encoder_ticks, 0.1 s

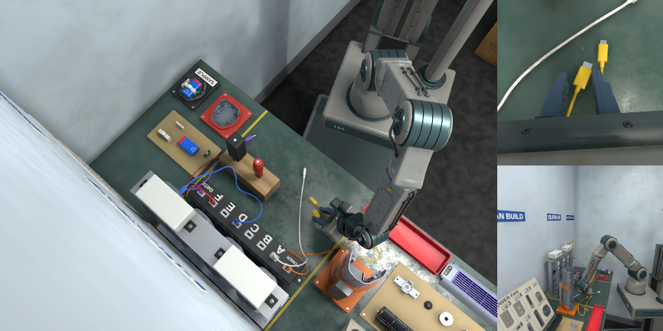R joints -20 43 -8 115 -37 50 -27, 457 -32 34, -19 -61 -77, -95 31 -1, 27. Torso joints 464. Camera 804 -52 1351, -30 -17 -94, -37 93 -5
1818,2538,1951,3362,1625,2617,1737,27,464

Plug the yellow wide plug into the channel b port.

1816,2558,1945,3364,1614,2602,1749,27,464
